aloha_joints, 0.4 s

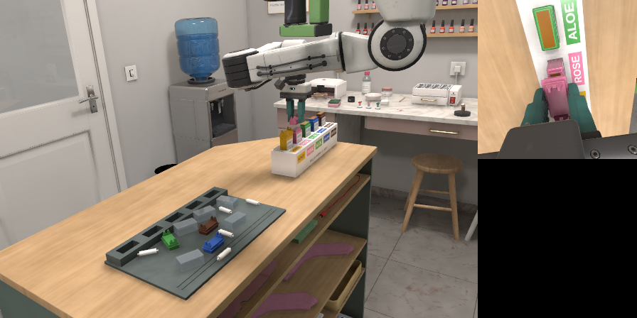R joints -32 81 89 98 -81 -92 6, 771 -150 170, 0 0 -100, -95 -32 0, 28. Torso joints 526. Base. Camera -157 830 531, 74 -58 -35, -63 -77 -6
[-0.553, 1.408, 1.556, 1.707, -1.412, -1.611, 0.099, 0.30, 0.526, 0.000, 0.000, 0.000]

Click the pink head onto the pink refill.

[-0.555, 1.390, 1.571, 1.701, -1.392, -1.598, 0.113, 0.00, 0.526, 0.000, 0.000, 0.000]
